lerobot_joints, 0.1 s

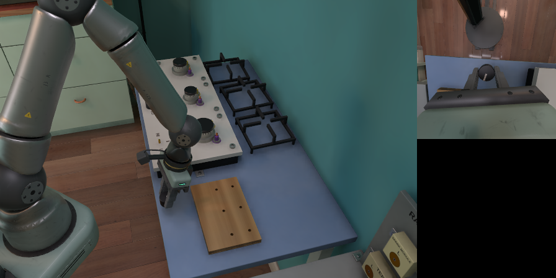R joints 4 31 -41 132 27 44 -27, 274 -196 68, -23 18 -96, 62 78 -1, 35. Torso joints 559. Base. Camera -192 -582 854, 63 35 -69, 48 -88 0
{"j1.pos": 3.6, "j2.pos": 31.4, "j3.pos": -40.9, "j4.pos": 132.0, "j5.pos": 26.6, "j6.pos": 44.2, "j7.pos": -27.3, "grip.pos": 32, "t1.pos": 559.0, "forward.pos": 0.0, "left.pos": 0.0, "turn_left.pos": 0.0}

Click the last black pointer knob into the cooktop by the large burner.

{"j1.pos": -3.5, "j2.pos": 30.2, "j3.pos": -40.3, "j4.pos": 129.5, "j5.pos": 25.7, "j6.pos": 47.3, "j7.pos": -21.8, "grip.pos": 0, "t1.pos": 559.0, "forward.pos": 0.0, "left.pos": 0.0, "turn_left.pos": 0.0}
